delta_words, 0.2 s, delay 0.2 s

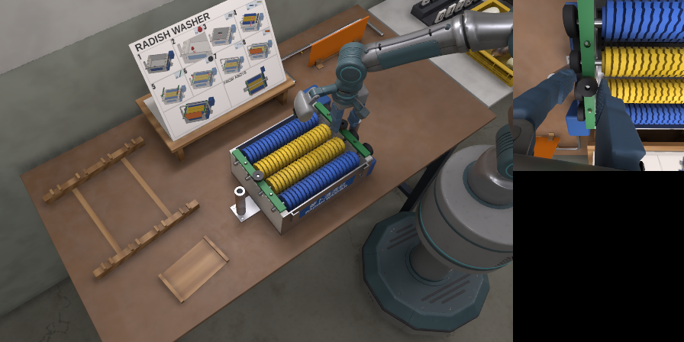R 235 1020 769, 1 100 0, -95 0 -32, 39. Base. Camera 1172, 0 86 52, 100 0 0

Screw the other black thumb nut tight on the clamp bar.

R right 12 up 1 near 11 ccw 55 B500500500
